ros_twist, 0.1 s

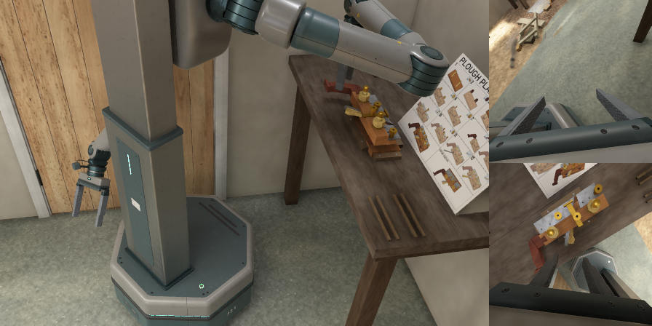R 442 -306 972, 0 0 -100, -97 -25 0, 60. L -256 251 392, -56 -31 -77, -17 95 -26, 128. Base. Camera -753 -1030 1845, 53 51 -67, 71 -70 3

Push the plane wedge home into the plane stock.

right_twist: {linear: {x: 0.003, y: -0.003, z: 0.053}, angular: {x: 0.00, y: 0.00, z: 0.00}}
right_gripper: {position: 0.060}
left_twist: {linear: {x: 0.000, y: 0.000, z: 0.000}, angular: {x: 0.00, y: 0.00, z: 0.00}}
left_gripper: {position: 0.128}
cmd_vel: {linear: {x: 0.000, y: 0.000}, angular: {z: 0.00}}
